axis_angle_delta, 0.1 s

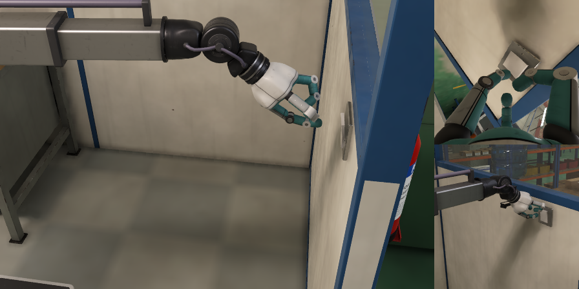R 146 -957 1084, 0 -76 -65, -1 -65 76, 10, tips 0 0 147, 17 9 108, -17 10 108. Camera -692 -911 1647, 78 14 -60, 17 -99 -1

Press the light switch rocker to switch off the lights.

position: 0.3 -1.6 0.0; rotation: -0.98 0.16 0.11 0.2; gripper: 0.9; thumb: 0.0 0.0 0.0; index: 0.0 0.0 0.0; middle: 0.0 0.0 0.0
